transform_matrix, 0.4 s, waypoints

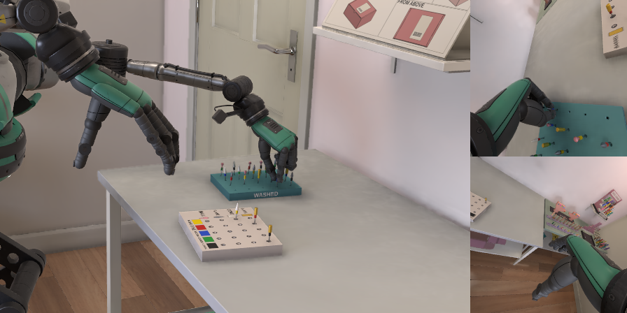R 370 -418 294, 0 0 -100, 100 0 0, 96, tips 15 -12 123, 21 106 124, 4 106 125, -13 107 122, -28 104 102. L 674 268 44, 14 14 -98, -77 63 -2, 0, tips 15 -35 125, 17 -52 126, 7 -44 73, -9 -41 64, -22 -40 58. Camera 438 -1421 614, 8 95 -30, 100 -7 4
right matrix: 0.000 1.000 -0.001 0.370 1.000 0.000 0.001 -0.418 0.001 -0.001 -1.000 0.294; gripper: 0.096; thumb: 0.015 -0.012 0.123; index: 0.021 0.106 0.124; middle: 0.004 0.106 0.125; ring: -0.013 0.107 0.122; little: -0.028 0.104 0.102
left matrix: -0.619 -0.774 0.137 0.674 -0.761 0.634 0.141 0.268 -0.196 -0.017 -0.981 0.044; gripper: 0.000; thumb: 0.015 -0.035 0.125; index: 0.017 -0.052 0.126; middle: 0.007 -0.044 0.073; ring: -0.009 -0.041 0.064; little: -0.022 -0.040 0.058

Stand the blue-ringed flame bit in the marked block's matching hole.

left matrix: -0.610 -0.776 0.160 0.666 -0.765 0.630 0.135 0.253 -0.206 -0.040 -0.978 0.091; thumb: 0.015 -0.039 0.124; index: 0.016 -0.053 0.125; little: -0.021 -0.040 0.058
